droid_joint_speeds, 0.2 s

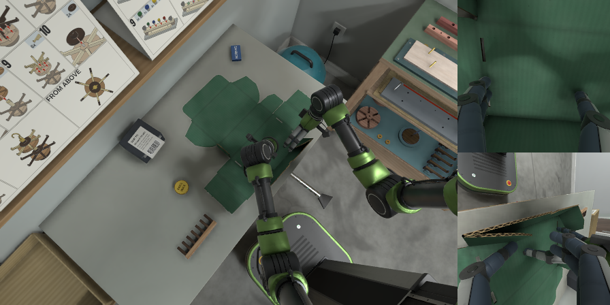R joints 13 1 99 5 -101 -107, 446 -199 63, -6 70 -71, -7 71 70, 51, tips 0 -34 145, 12 33 147, -12 33 147. L joints -32 13 79 33 -68 122, 483 -93 15, 1 1 -100, 10 -99 -1, 126, tips 0 76 145, 12 -75 146, -12 -75 146. Torso joints 740. Base. Camera 328 210 1159, 22 -18 -96, -66 -75 -1

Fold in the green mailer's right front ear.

[0.10, 0.21, -0.17, -0.01, -0.08, 0.01, 0.60, 0.000, 0.000, 0.000, 0.000, 0.000, 0.000, 0.000, 0.000, 0.000, 0.00, 0.00, -0.01, 0.00, 0.00, 0.00, 0.06, 0.000, 0.000, 0.000, 0.000, 0.000, 0.000, 0.000, 0.000, 0.000, 0.000, 0.000, 0.000, 0.00]
